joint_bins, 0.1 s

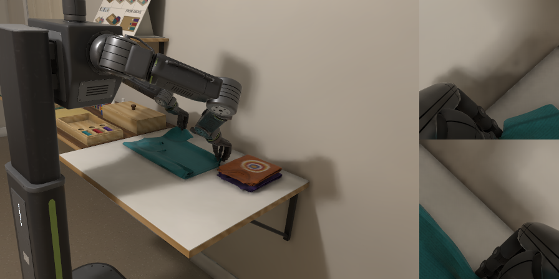R joints 69 40 -112 92 17 -47 95, 554 -182 810, 8 0 -100, 100 -1 8, 0, tips 13 32 104, 19 42 106, 4 44 107, -11 38 102, -24 40 91. L joints 67 29 -100 78 28 -49 79, 621 123 840, 8 0 -100, -100 1 -8, 0, tips 11 -37 105, 18 -45 106, 2 -43 106, -11 -39 102, -23 -40 92. Torso joints 788. Base. Camera -455 -1033 1385, 69 63 -35, 69 -72 7

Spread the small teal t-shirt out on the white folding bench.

127 130 129 132 123 125 130 0 128 128 128 128 128 128 128 128 128 128 128 128 128 128 128 128 133 129 139 123 122 132 0 128 128 128 128 128 128 128 128 128 128 128 128 128 128 128 128 128 128 128
